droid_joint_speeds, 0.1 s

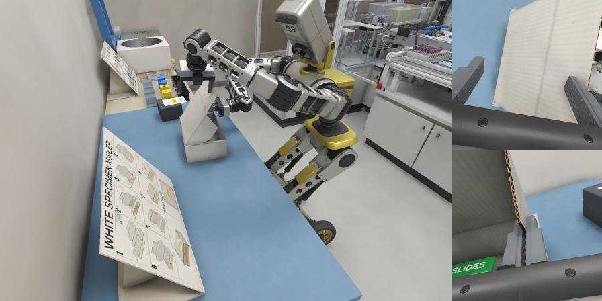R joints 91 26 -110 122 -8 -96 109, 519 -61 891, 100 1 -1, 1 -100 -2, 2. L joints 114 24 -83 56 -61 93 -48, 546 85 1044, 9 -48 -87, -100 -3 -9, 98. Torso joints 233. Base. Camera 593 960 1399, -14 -80 -59, -98 19 -3

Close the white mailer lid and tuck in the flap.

[-0.01, -0.01, -0.01, -0.01, -0.02, 0.00, 0.01, 1.00, 0.06, 0.00, -0.32, 0.62, -0.12, -0.16, 0.44, 0.13, 0.007, 0.000, 0.000, 0.00]
